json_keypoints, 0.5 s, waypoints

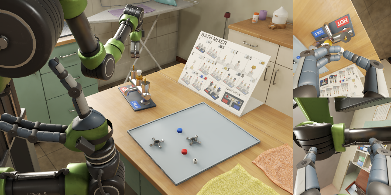R 76 -219 1404, -72 3 69, -69 2 -72, 126, tips 0 -75 146, 12 74 147, -12 74 147. L 321 700 1055, -1 -7 -100, 18 98 -7, 4, tips 0 11 130, 12 -11 131, -12 -10 131. Base. Camera 220 -660 1666, 10 84 -53, 99 -11 0
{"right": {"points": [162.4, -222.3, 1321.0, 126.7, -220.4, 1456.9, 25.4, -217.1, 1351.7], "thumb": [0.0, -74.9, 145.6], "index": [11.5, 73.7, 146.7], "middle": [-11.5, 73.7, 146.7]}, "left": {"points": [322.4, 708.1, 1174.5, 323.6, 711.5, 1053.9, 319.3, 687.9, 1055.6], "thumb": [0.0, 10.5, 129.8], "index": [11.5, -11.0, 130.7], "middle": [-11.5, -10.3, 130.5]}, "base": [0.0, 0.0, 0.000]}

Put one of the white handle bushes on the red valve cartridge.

{"right": {"points": [162.3, -222.0, 1321.0, 126.7, -220.3, 1456.9, 25.3, -216.9, 1351.8], "index": [11.5, 73.6, 146.8], "middle": [-11.5, 73.6, 146.8]}, "left": {"points": [306.9, 719.1, 1152.3, 307.9, 720.4, 1031.9, 304.6, 700.7, 1033.3], "thumb": [0.0, 8.0, 128.8], "index": [11.5, -8.5, 129.6], "middle": [-11.5, -6.7, 128.2]}, "base": [0.0, -0.1, 0.000]}
